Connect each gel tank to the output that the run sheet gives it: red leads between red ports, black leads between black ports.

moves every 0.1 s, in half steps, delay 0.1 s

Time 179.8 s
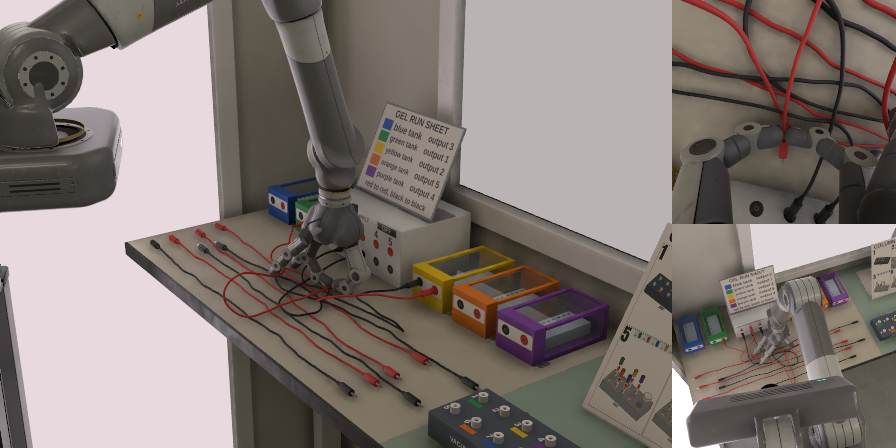C522 R494705682497600502420496560001t500487657i530621660m500511659r470619662e466545654

R502478499i500492506r500495504e490480500
R500464500t500504498i500492505m500493497r500495503e487468495
R500460502t500502499i500492505m500496499r500497502e487466493
R500468500i500492505m500497499e489474493
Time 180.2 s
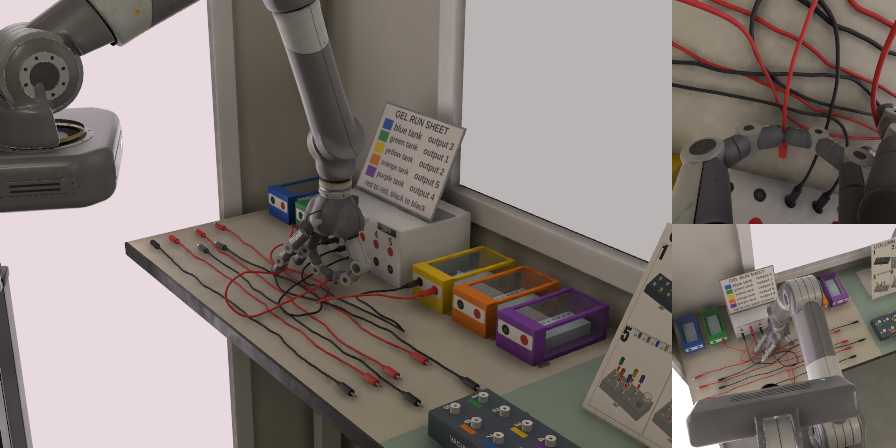C522 R494700682497600502420496560000t500487657i530610668m500510659r470609670e464542654

R500482500i500494504r500498501e495486497
Ri500494503r500499500e498496500
Ri500496502r500500499
Ri500498501r500499500
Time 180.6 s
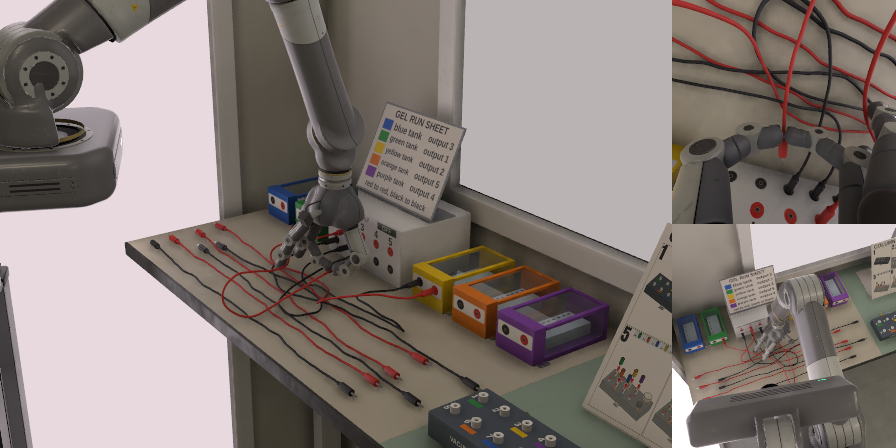C522 R494696682497600502420496560001t500487657i530602672m500511660r470607670e462538653

Rr500496502
hold
R500492500
R500474500502504500500
R500460502502508500500
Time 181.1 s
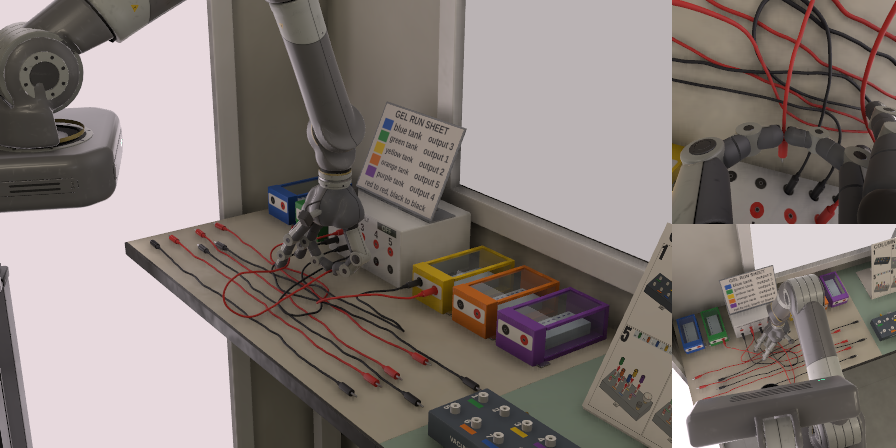C522 R494696682497600502420496560001t500487657i530602673m500511660r470604672e462538653

R497456505502510500500
R491458520502512500500
R485458546502514499500
R475460570502514499500i500501500m500496498r500499501
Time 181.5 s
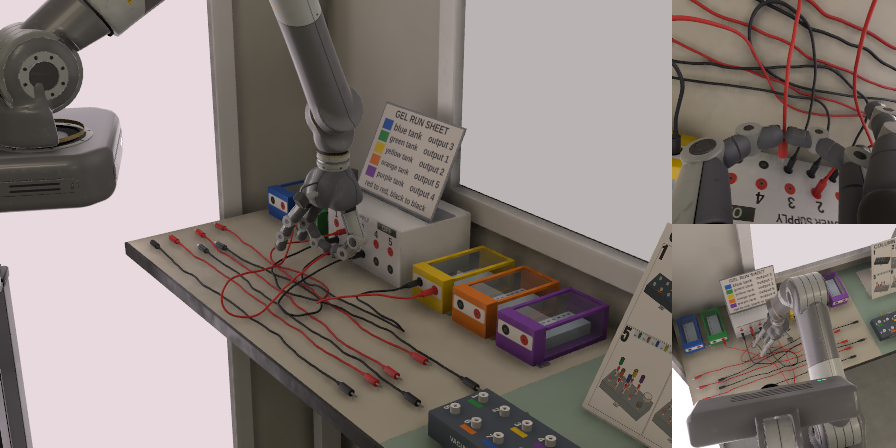C522 R493687684497600504425495566001t500487657i530602673m500511660r470604672e459531651

R466470593502514500500
R464488602502514500500r500500499e456506564
R464510598502512499500i500502499r500502499
R472524582502512499500i500504498r500504498
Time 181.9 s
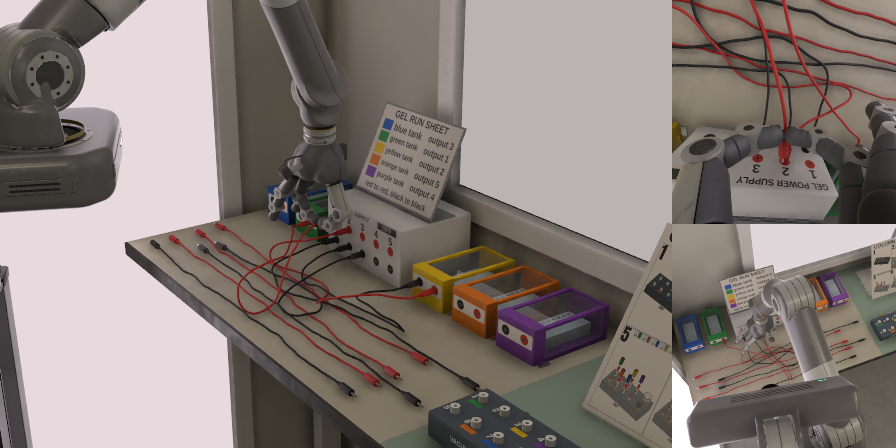C522 R486680703498600506433494574001t500487657i530603672m500511660r470603673e450528661

R484530552502514499500i500505497r500505497
R496532528502512499500i500505497r500504498
R503528513502508499500r500503498
R506520508502504499500
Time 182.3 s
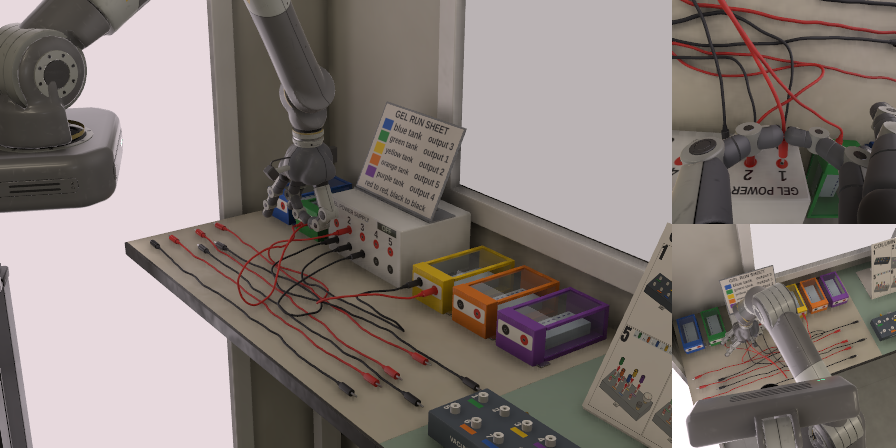C522 R482687716500600507440494580001t500487657i530607670m500511660r470607670e446535671

R504510501502502500500i500499500r500499500
Ri500497502r500497502
Ri500496502r500496502
Ri500496502r500496502
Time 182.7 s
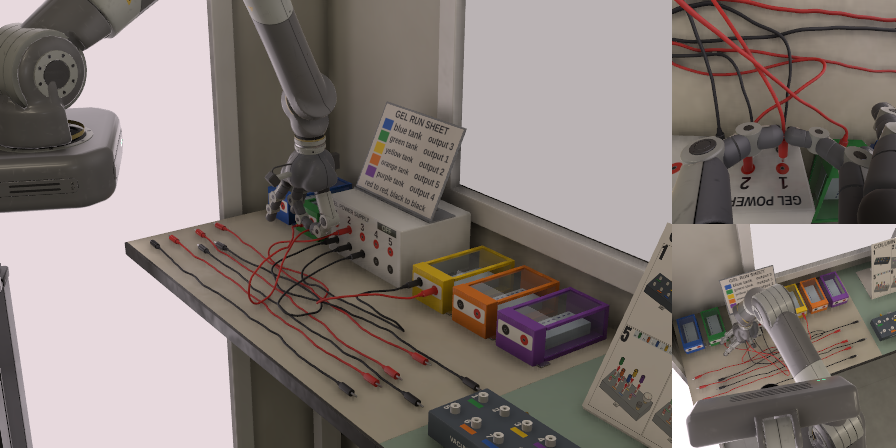C522 R483689717500600509442493581001t500487657i530608670m500511660r470608669e447537672

Ri500497502r500496502
hold
hold
R505498503
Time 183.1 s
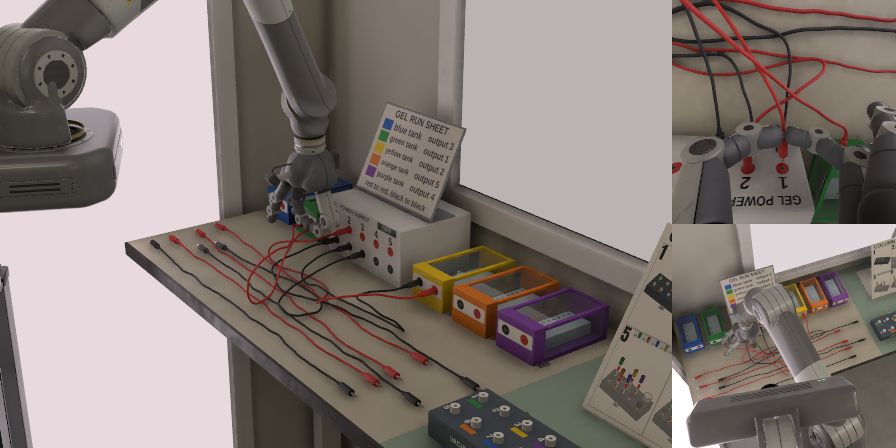C522 R483689717500600509442493581001t500487657i530604672m500511660r470603672e447537671

R511498507
R513500507
R511500507
R509500504
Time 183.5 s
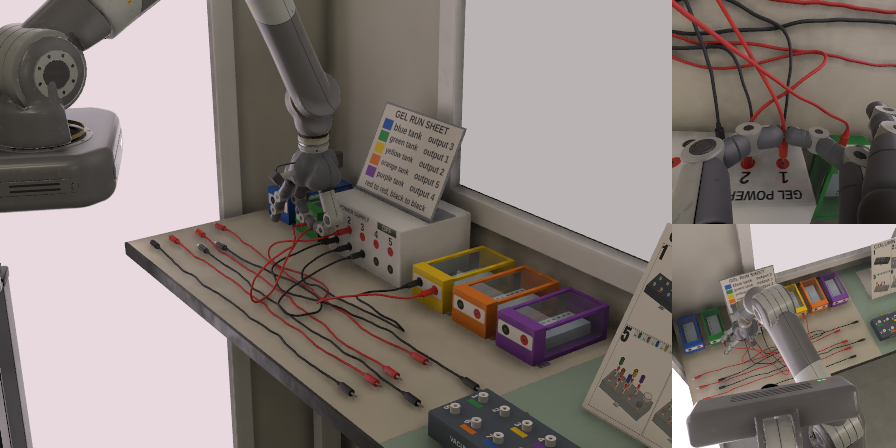C522 R485689718500600509442493581001t500487657i530604672m500511660r470603672e448538672

R509500504500498498500i500499500r500499501
R507502506
R504502507502496499500t500503499i500500499m500495498r500501500
Ri500501500m500494497r500500499
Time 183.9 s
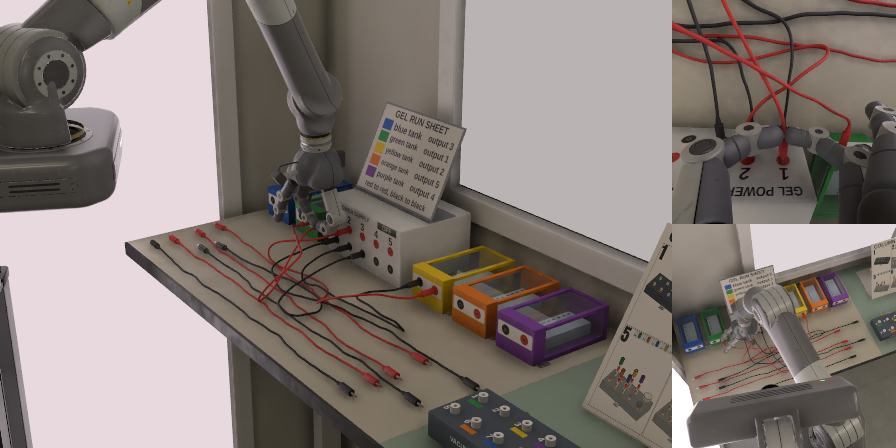C522 R486689719501600509441493581001t500487657i530602672m500511660r470603673e448539672

Rt500504498i500500501r500499500
Ri500499501m500493497
Rt500505498i500497501m500492496r500498501
Rt500505497i500499500m500491495r500497502
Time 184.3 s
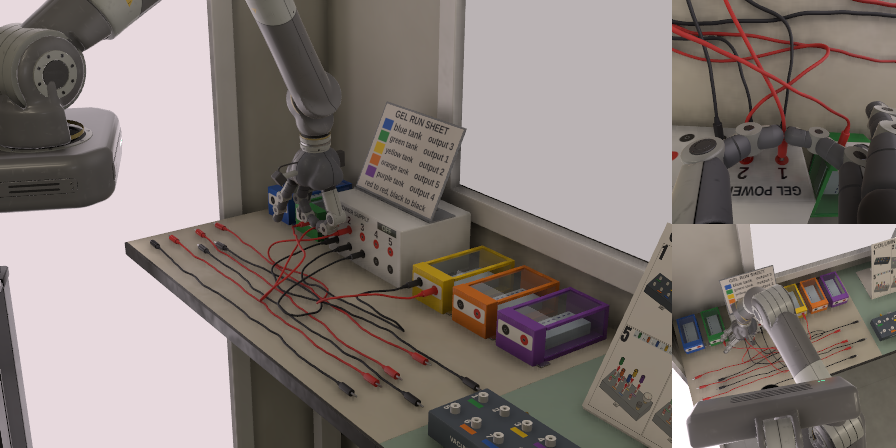C522 R486689719501600509440493580000t500487657i530602673m500511660r470602672e448539672

R507502506500498500500t500506497i500497501
R512502509502496500500i500497501m500490495r500497502
R514502510502494499500t500507496i500496502m500489494r500497501
R515500508
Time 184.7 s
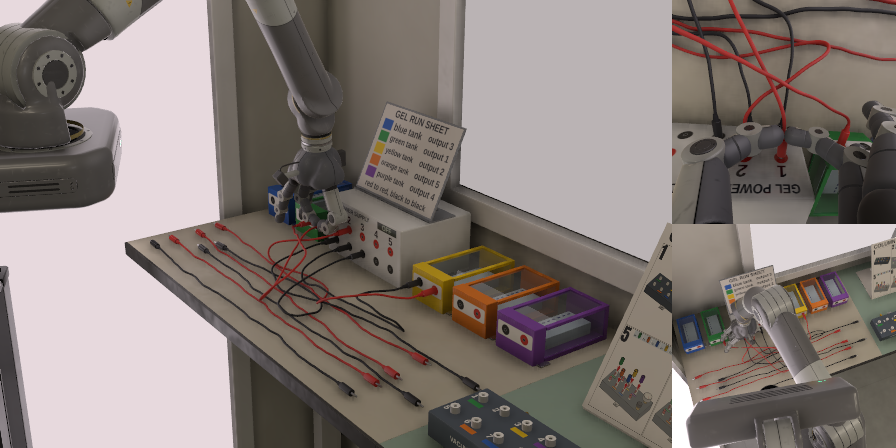C522 R487689720501600509440493580000t500487658i530600674m500510659r470599674e448539672

R518500510502496500500t500506497i500497502m500490495r500497501
R522500511t500504498i500501500m500493497r500501500
R524500512t500503499i500506497m500495498r500507497
R527500515502498499500i500510495r500510495
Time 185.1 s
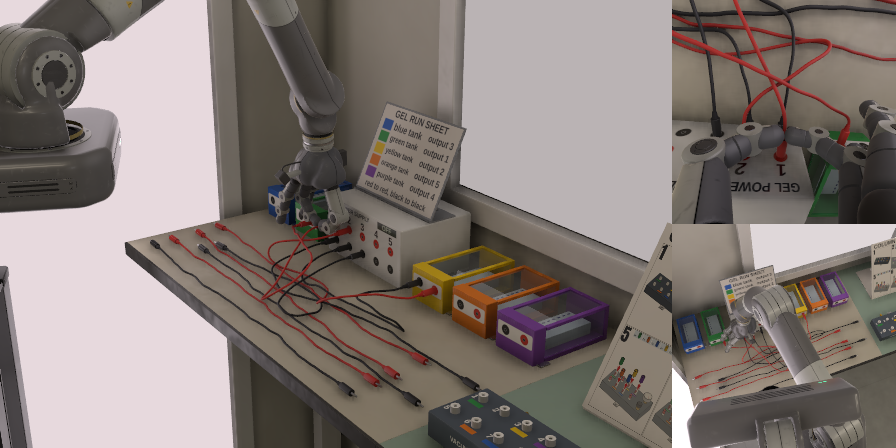C522 R487689720501600509439493579000t500488658i530598675m500511660r470597675e449540672

R529498515i500510494r500510494
R526500512
R519502508i500505497r500505497
R515502506i500504498r500504498
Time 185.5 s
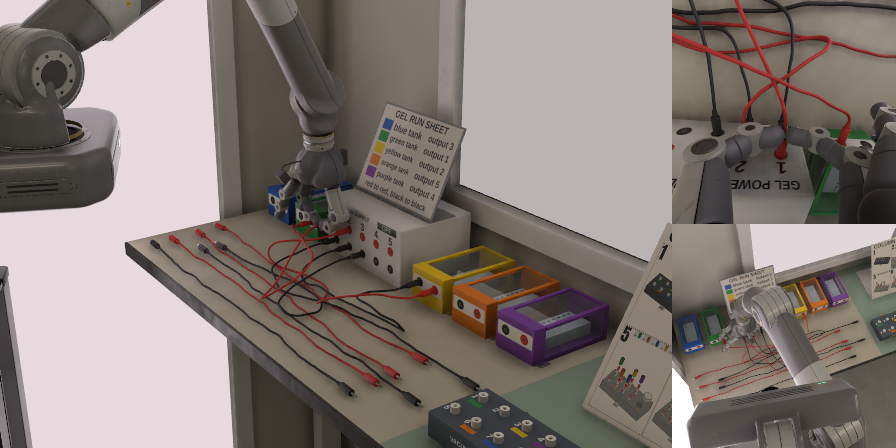C522 R488689721501600509439494579000t500488658i530608669m500511660r470608669e448540673

R512502503
R508502502
R508502502
Ri500501499
